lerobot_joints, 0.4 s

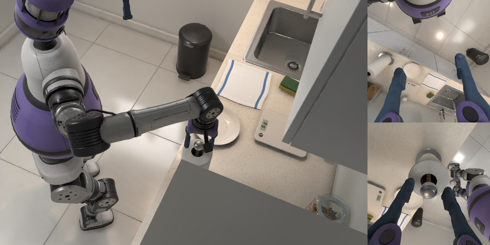R joints -3 134 1 92 -46 86 122, 403 -501 1182, 0 0 -100, -86 50 0, 58. L joints 163 -6 -114 57 -14 110 -119, 305 -47 1399, 0 0 -100, 0 100 0, 100. Torso joints 236. Camera 68 -1007 2153, 27 51 -82, 92 -38 7
{"right_j1.pos": -3.4, "right_j2.pos": 133.8, "right_j3.pos": 0.8, "right_j4.pos": 92.2, "right_j5.pos": -46.4, "right_j6.pos": 85.8, "right_j7.pos": 122.4, "right_grip.pos": 58, "left_j1.pos": 162.6, "left_j2.pos": -6.1, "left_j3.pos": -113.9, "left_j4.pos": 57.0, "left_j5.pos": -14.3, "left_j6.pos": 109.7, "left_j7.pos": -119.4, "left_grip.pos": 100, "t1.pos": 236.3}

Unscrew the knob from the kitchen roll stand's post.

{"right_j1.pos": -3.3, "right_j2.pos": 133.8, "right_j3.pos": 0.8, "right_j4.pos": 92.2, "right_j5.pos": -46.4, "right_j6.pos": 85.8, "right_j7.pos": 122.4, "right_grip.pos": 18, "left_j1.pos": 162.6, "left_j2.pos": -6.0, "left_j3.pos": -113.9, "left_j4.pos": 57.1, "left_j5.pos": -14.3, "left_j6.pos": 109.7, "left_j7.pos": -119.4, "left_grip.pos": 100, "t1.pos": 236.3}
